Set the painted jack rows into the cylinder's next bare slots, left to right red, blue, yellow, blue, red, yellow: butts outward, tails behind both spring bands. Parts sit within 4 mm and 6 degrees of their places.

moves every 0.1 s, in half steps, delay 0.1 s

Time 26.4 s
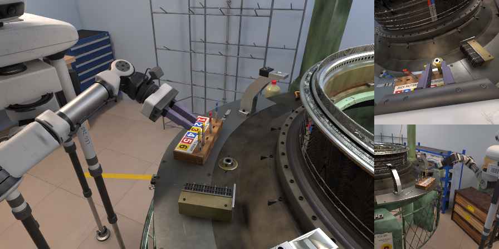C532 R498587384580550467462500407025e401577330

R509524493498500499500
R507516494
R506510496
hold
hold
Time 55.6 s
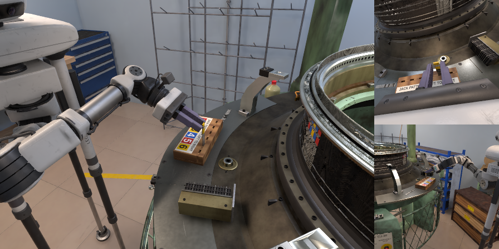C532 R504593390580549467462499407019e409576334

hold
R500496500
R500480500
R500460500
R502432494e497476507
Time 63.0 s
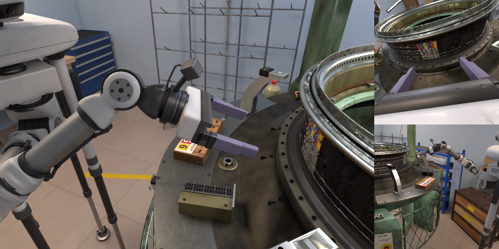C532 R522565340592539495495500400110e393590325

hold
hold
hold
hold
hold
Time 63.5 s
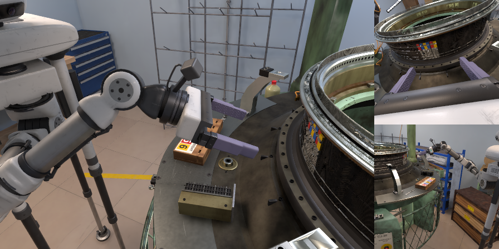C532 R522565340592539495495500400110e393590325

done
